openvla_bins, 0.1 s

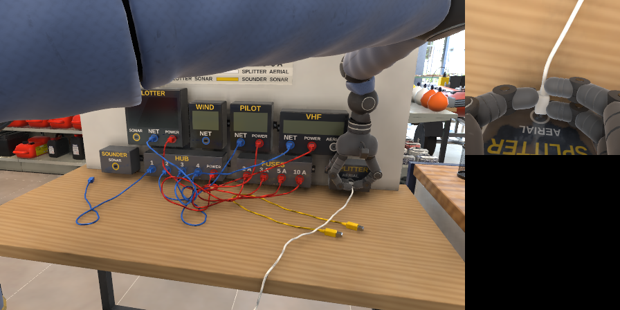R 353 96 1005, 2 92 40, -99 -4 15, 7, tips 0 -16 158, 15 11 159, -15 15 160. Base. Camera 413, 0 -96 -28

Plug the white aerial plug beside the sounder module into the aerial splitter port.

128 127 130 128 128 128 0 128 128 128 128 128 128 128 128 128 128 128 128
